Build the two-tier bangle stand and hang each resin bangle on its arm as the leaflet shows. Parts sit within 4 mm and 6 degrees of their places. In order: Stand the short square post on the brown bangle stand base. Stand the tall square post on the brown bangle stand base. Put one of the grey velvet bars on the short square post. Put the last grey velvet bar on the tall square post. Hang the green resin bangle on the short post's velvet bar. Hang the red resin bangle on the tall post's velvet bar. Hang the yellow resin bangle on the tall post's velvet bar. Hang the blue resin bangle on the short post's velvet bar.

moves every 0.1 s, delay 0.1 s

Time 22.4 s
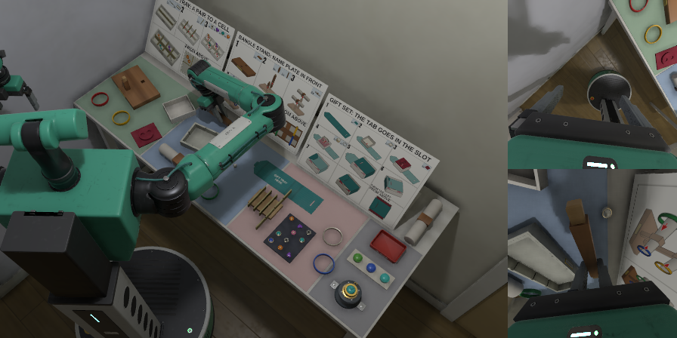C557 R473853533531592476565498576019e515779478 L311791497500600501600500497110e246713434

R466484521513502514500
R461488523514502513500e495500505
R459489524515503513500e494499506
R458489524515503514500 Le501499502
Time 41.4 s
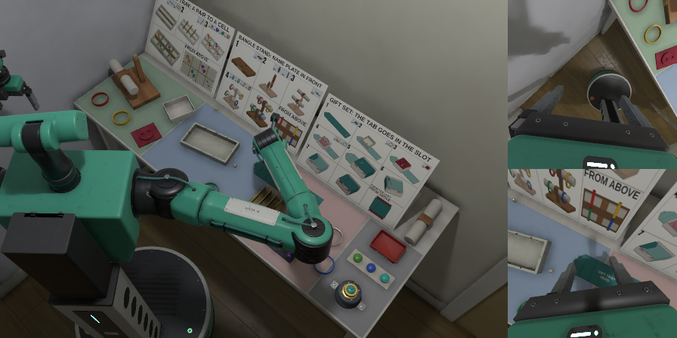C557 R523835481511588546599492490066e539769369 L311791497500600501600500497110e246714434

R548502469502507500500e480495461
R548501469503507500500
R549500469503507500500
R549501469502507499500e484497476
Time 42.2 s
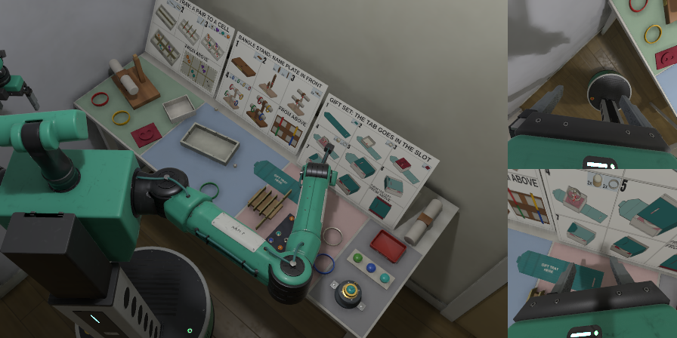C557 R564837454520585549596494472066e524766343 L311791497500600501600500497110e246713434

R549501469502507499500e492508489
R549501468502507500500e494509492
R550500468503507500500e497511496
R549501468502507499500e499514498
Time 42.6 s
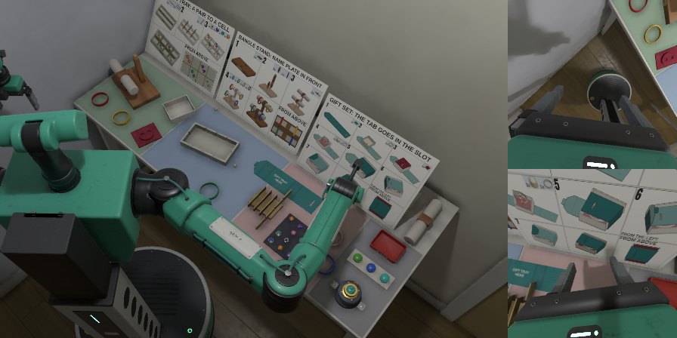C557 R584838441525583549592495462066e520769339 L311791497500600501600500497110e246713434

R549500468502507499500
R549501468502507499500
R549501469503506499500
R549500469503506499500e505518507
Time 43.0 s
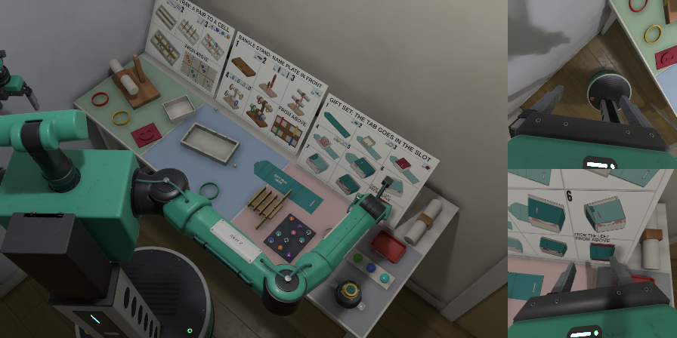C557 R605838428530581550588496454066e520775339 L311791497500600501600500497110e246713434

R550500468502507500500e508517511
R549501472502507500500e513515517
R548502478502507499500e515513521
R545503488502507499500e518512527
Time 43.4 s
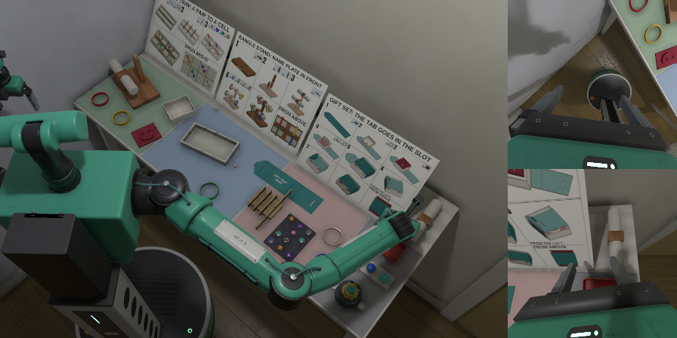C557 R625839415534580550584498446066e524782344 L311791496500600501600500497110e246714434

R543506501502507499500
R540508515502507499500
R537510527502507499500
R530508529502506499500
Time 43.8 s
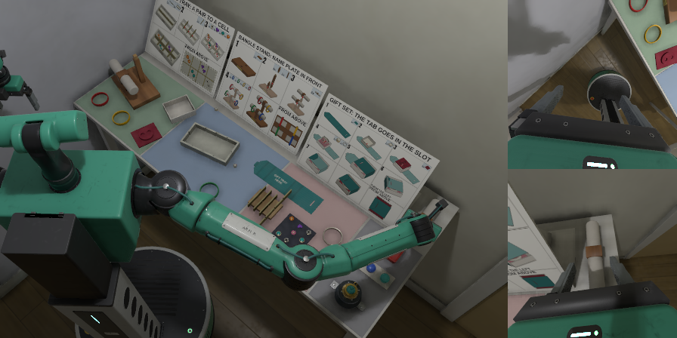C557 R643843417539578549578500438066e533787357 L311791497500600501600500497110e246713434

R521505523501504499500
R510502513
R503500505
R500499500500501500500
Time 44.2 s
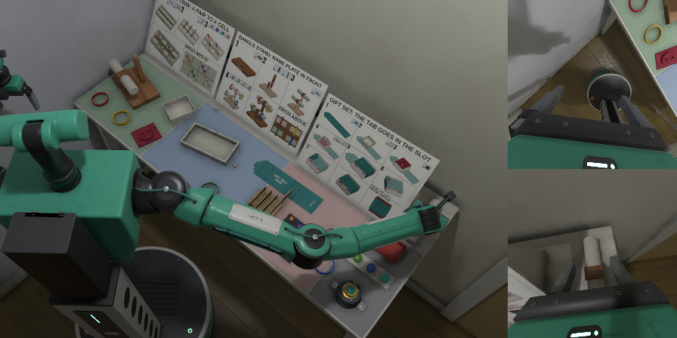C557 R651846425542577548576500435066e539788372 L311791497500600501600500497110e246714434

hold
hold
R498503499
R497509497500501499500
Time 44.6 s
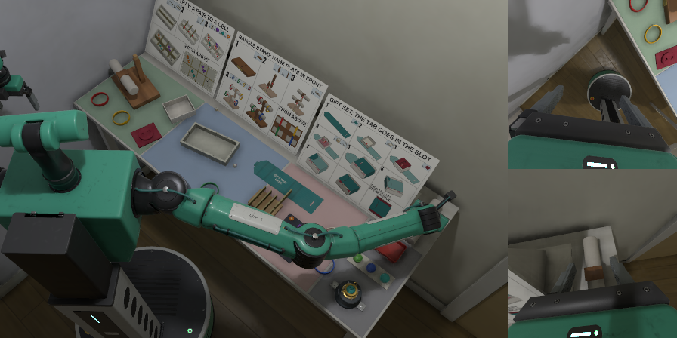C557 R651846425542577548575500434066e540788373 L311791497500600501600500497110e246714434

R497517495
R496522495501501499500
R498520497
R498517498e499513504
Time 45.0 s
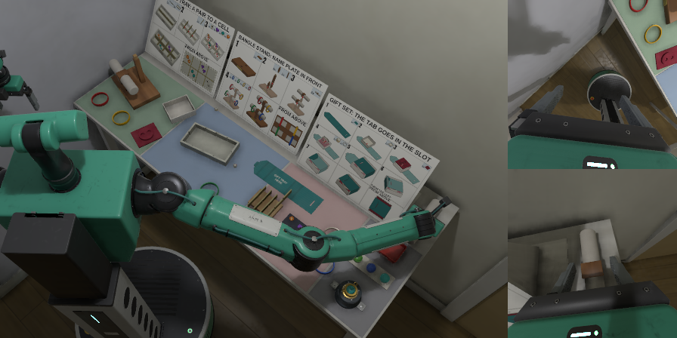C557 R650854424544576548574500433066e539791372 L311791497500600501600500497110e246714434

R499511499e500510505
R499506499e500506504
R499501499
hold
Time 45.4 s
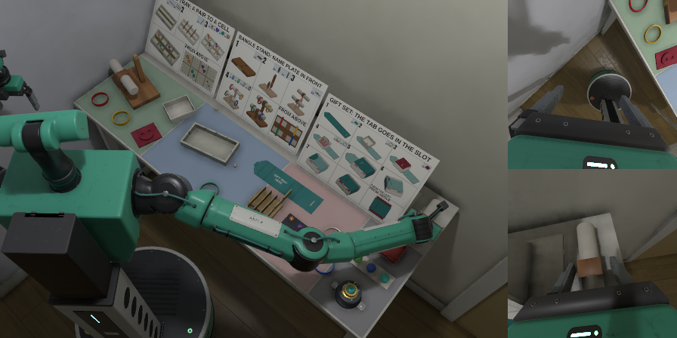C557 R650858424544576548574500433066e538795373 L311791497500600501600500497110e246713434

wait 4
R498498500
R497498500
hold
hold
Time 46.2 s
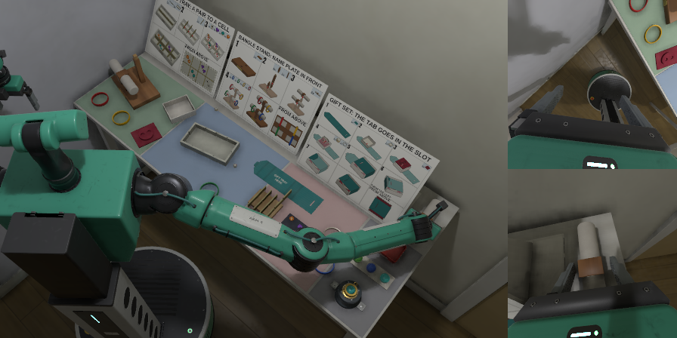C557 R649858424544576548574500433066e538795373 L311791497500600501600500497110e246713434

hold
R499498499500500500460
R499498499500500500460
R499498500500500500460
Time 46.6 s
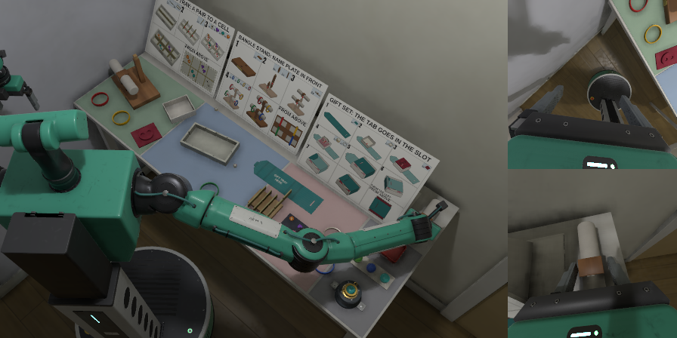C557 R649858424544576548574500433047e538795373 L311791497500600501600500497110e246713434

R499499499500500500490
R499496500500500500490
R499490499500500500490
R499479499
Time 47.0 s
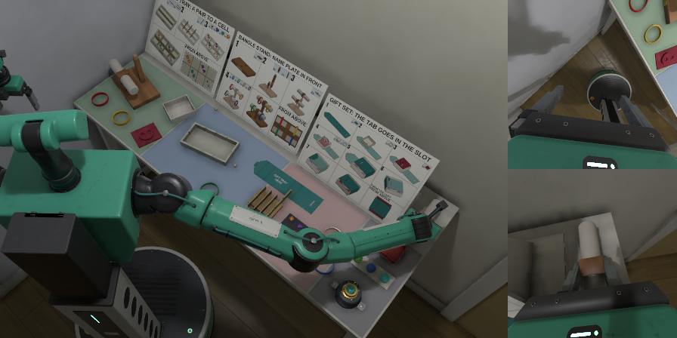C557 R649858424544576548574500433041e538794372 L311791497500600501600500497110e246713434

R498466499500499500500
R497455497500497500500
R494449494499495501500
R491448490499493502500e496483488
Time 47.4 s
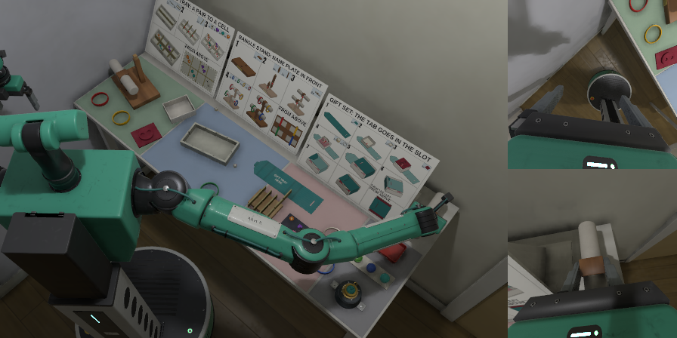C557 R649843423542577548576500435041e538788369 L311791497500600501600500497110e246713434

R487448485499492502500
R484449481499492502500
R482450479499492503500
R479454482500491503500
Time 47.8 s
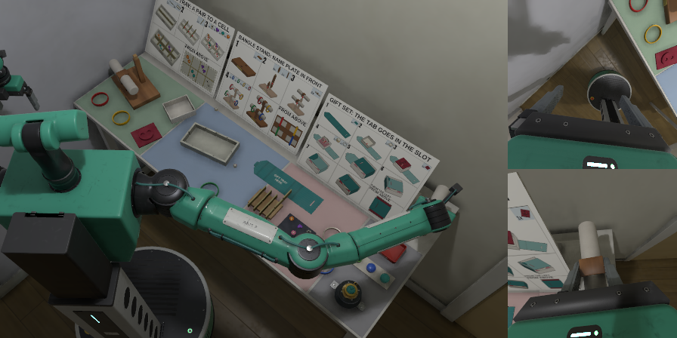C557 R643822417534579551582501443041e536780362 L311791497500600501600500497110e246713434

R475460487500491502500
R471467495500492501500e489492480
R467474503500493501500e489495480
R463481511500493501500e486496479
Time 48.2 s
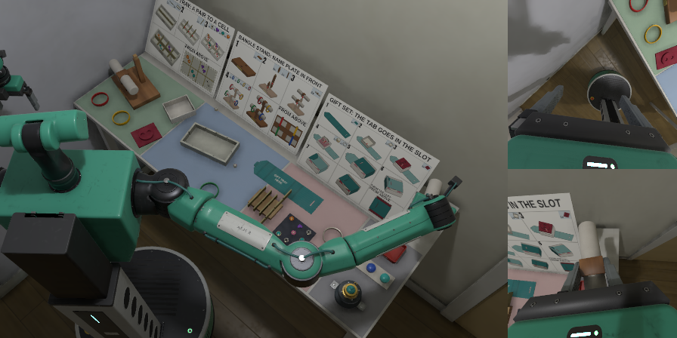C557 R633807414526580554588503454041e532774355 L311791497500600501600500497110e246713434

R458488519500493500500e488498480
R455493526501494500500
R453498531501494500500
R451501534501494500500
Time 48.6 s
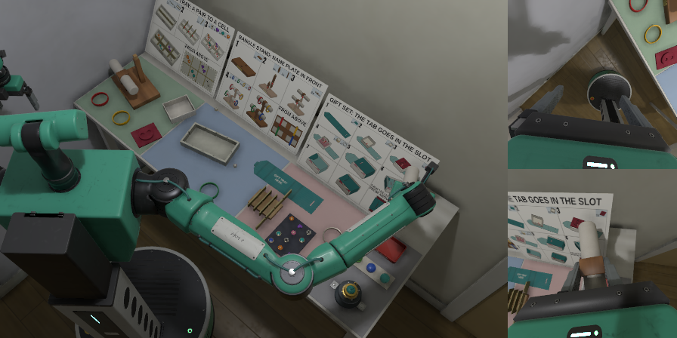C557 R616802423521580556592503461041e526773346 L311791497500600501600500497110e246713434

R451501535502494500500e492503489
R451501534502494500500e494504492
R451501534501494500500e495502494
R451501534501494500500
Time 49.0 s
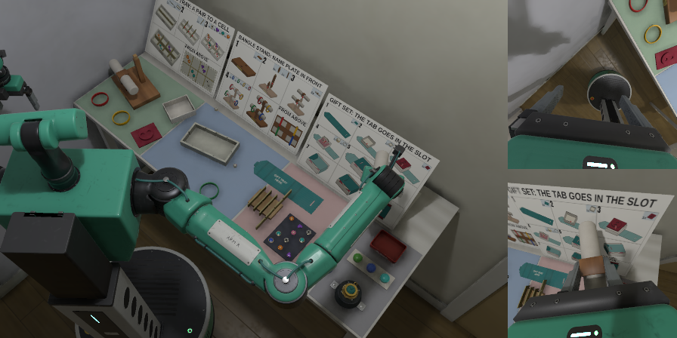C557 R597803437517579558595502469041e522773341 L311791497500600501600500497110e246712435

R451500534501494500500
R451500534501494500500
R451500533501494500500e503498504
R451500533501494500500e505499506
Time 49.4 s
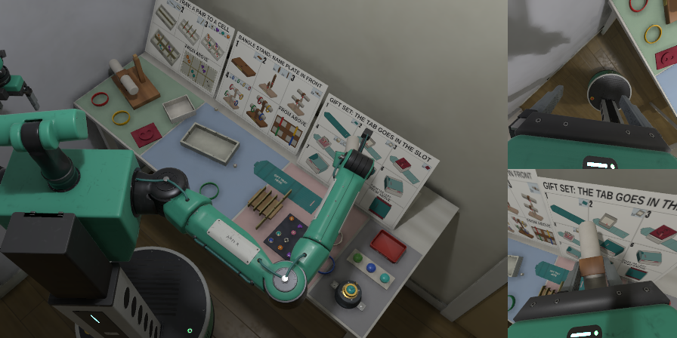C557 R577804452513579560597502477041e522771340 L311791497500600501600500497110e246713435

R452500533502494500500e507499509
R452499533501494500500e509496511
R452500533501494500500e511497514
R452499533501494499500e513497518
